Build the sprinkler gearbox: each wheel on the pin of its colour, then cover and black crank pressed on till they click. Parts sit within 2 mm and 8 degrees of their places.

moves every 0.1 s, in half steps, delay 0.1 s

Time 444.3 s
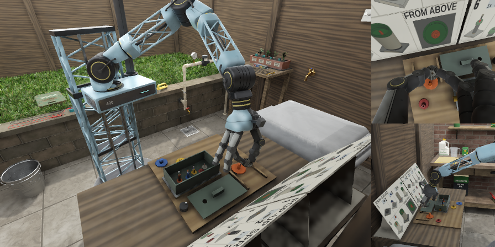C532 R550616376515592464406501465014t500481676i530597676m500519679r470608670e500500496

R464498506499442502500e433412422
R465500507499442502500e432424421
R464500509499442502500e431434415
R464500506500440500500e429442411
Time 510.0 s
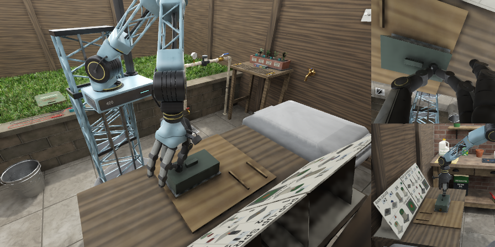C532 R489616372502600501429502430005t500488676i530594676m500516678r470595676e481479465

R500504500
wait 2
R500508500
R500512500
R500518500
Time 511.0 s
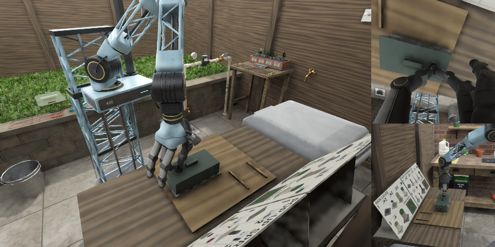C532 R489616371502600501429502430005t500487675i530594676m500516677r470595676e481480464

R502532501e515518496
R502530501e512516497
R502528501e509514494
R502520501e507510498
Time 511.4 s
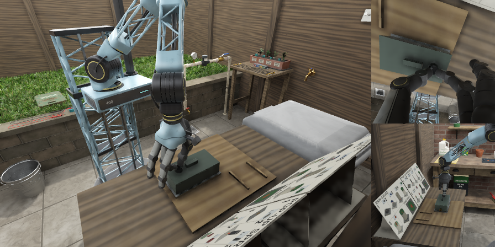C532 R489617371503600501429502430005t500487675i530594676m500516677r470595676e482480465

R502514501e504506501
R502506501e503502502
R499498502e500500503
R500494500
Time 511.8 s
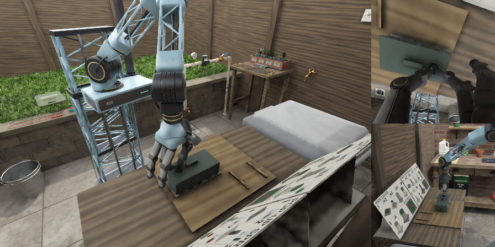C532 R489616372502600501429502430005t500487675i530594676m500516677r470595676e481480465

R500490500
R500488500
R500488500
R500490500
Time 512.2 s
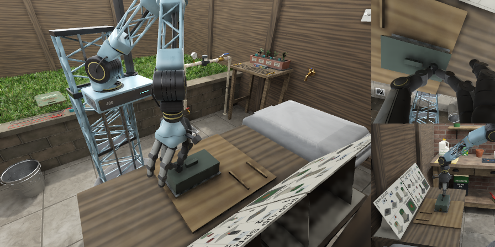C532 R489615372502600501429502430005t500487675i530594676m500516677r470595676e481480466

hold
R500494500
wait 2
R500502500
R500508500
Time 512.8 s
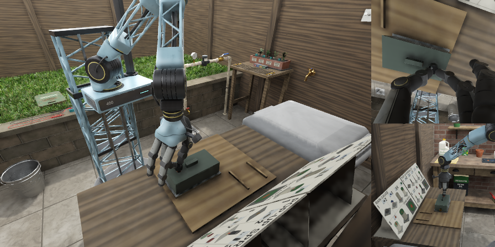C532 R489614372502600501429502430005t500487676i530594676m500516678r470595676e481479466

R499510502
R499510502
R499506502
R500504500
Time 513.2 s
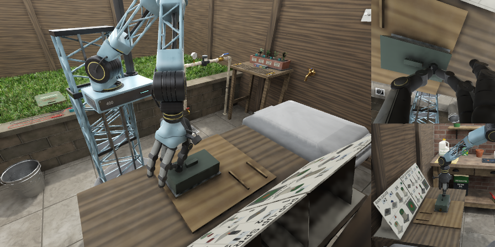C532 R489616372502600501429502430005t500487676i530594676m500516678r470595676e481480465

Rt500507496i500508496m500486494r500507497
Rt500498499i500517491m500496498r500520489
Rt500492500i500523487m500503500r500522486
Rt500491501i500517489m500505501r500521485
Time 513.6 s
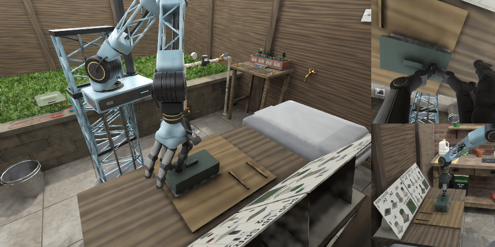C532 R489616372502600501429502430005t500486675i530606670m500515677r470608670e481480465

Rt500492501i500513489
Rt500496501i500505496r500507494
Rt500499500i500508493m500501500
hold
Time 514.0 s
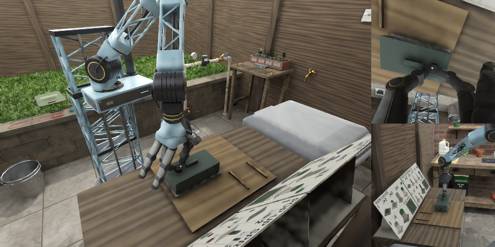C532 R489616372502600501429502430018t500478676i530619662m500520678r470624658e481480465

hold
R500498500t500498500i500504496m500501500
R500482500t500497500m500503500
R499462502t500498500i500504496m500501500
R492440507t500496500i500503497m500504500
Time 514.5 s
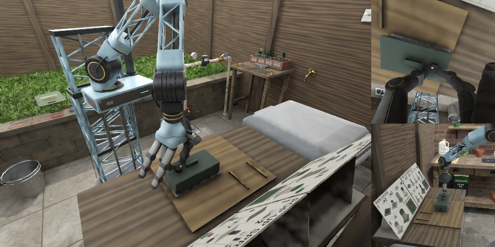C532 R489615372502600501429502430020t500477676i530622660m500521678r470624657e481479466

R487428515t500493500m500507500e472462534
R478418526t500490500m500510500e461452546
R470416538t500489500m500511500e452446552
R463424545t500488500i500503497m500511500e447446553
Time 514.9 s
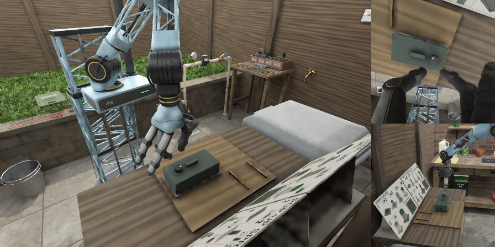C532 R487601374502600500429502430033t500471676i530621660m500528678r470624657e475472472

R463436545t500490500m500509500e450452548
R471456536m500506500
R481470526i500503497
R489482515
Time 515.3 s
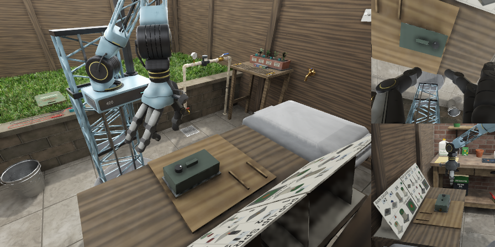C532 R480588383502600500429502430056t500459676i530620661m500539678r470625657e464461482

R491488509i500503497
R494494505t500499500i500503497
R498496503i500503497
Ri500503497
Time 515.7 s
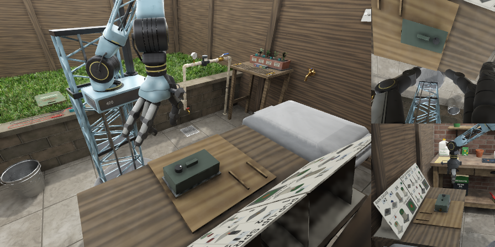C532 R478585385502600501429502430059t500458676i530618663m500540678r470625657e462459484

hold
Ri500505496
hold
Ri500506495
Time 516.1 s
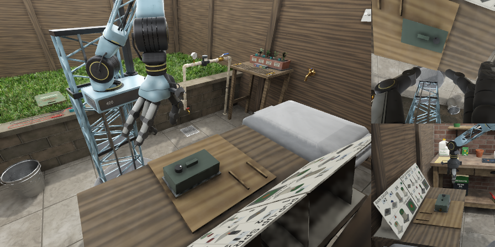C532 R478585385502600501429502430059t500458676i530616664m500540678r470625657e461459485

Ri500505496
Ri500505496
hold
hold
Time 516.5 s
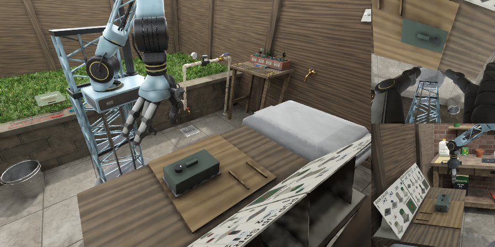C532 R478585385502600501429502430059t500458676i530623659m500540678r470625657e461459485

hold
Ri500502498
hold
hold
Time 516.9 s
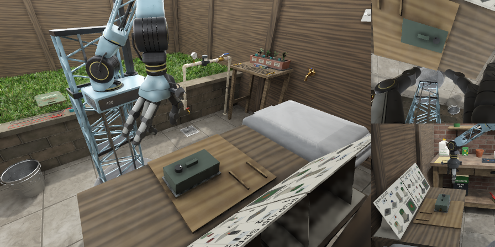C532 R478585385502600501429502430059t500458676i530623659m500540678r470625657e461459485

Ri500503497
hold
hold
hold
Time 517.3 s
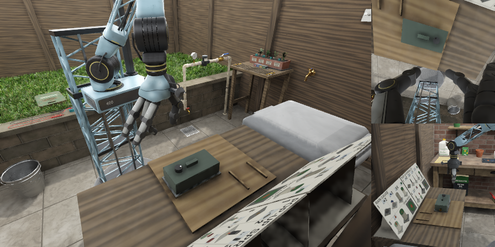C532 R478585385502600501429502430059t500458676i530623659m500540678r470625657e461459485

done
